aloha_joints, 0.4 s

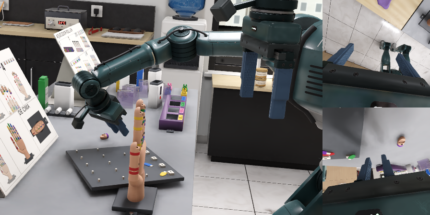R joints 88 25 -119 46 96 -106 -21, 500 -366 48, -52 -41 -75, 62 -78 -1, 27. L joints -15 125 33 105 126 -94 31, 379 340 332, 0 0 -100, 0 -100 0, 110. Torso joints 359. Base. Camera 684 1033 512, -20 -94 -27, -98 19 7
[-0.260, 2.174, 0.570, 1.831, 2.197, -1.635, 0.535, 1.00, 1.532, 0.441, -2.081, 0.809, 1.677, -1.859, -0.358, 0.25, 0.359, 0.000, 0.000, 0.000]

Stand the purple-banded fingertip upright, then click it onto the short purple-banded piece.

[-0.273, 2.186, 0.574, 1.822, 2.201, -1.630, 0.534, 1.00, 1.522, 0.431, -2.081, 0.781, 1.676, -1.856, -0.376, 0.25, 0.359, 0.016, -0.009, 0.000]
